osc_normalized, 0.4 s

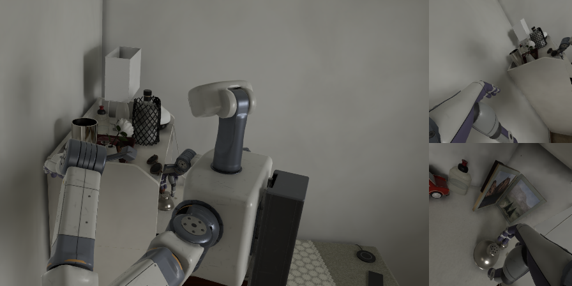R 440 -650 94, 0 0 -100, 79 -61 0, 62, tips 15 8 124, 24 85 125, 6 86 125, -10 40 66, -22 39 60. L 360 198 533, 20 -25 -95, -73 60 -32, 96, tips 15 12 123, 21 -106 124, 4 -106 125, -13 -107 122, -28 -104 102. Base. Camera -154 961 1039, 23 -90 -37, -95 -28 11

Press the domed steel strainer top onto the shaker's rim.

[0.071, -0.053, -0.093, 0.000, 0.000, 0.000, -0.08, -0.001, 0.029, 0.000, 0.000, -0.032, 0.000, -0.003, -0.026, -0.002, 0.000, 0.000, 0.000, 0.000, 0.000, 0.000, 0.000, 0.000, 0.000, 0.000, 0.000, 0.000, -1.00, 0.000, 0.000, 0.000, 0.000, 0.000, 0.000, 0.000, 0.000, 0.000, 0.000, 0.000, 0.000, 0.000, 0.000, 0.000, 0.000, 0.000, 0.000]
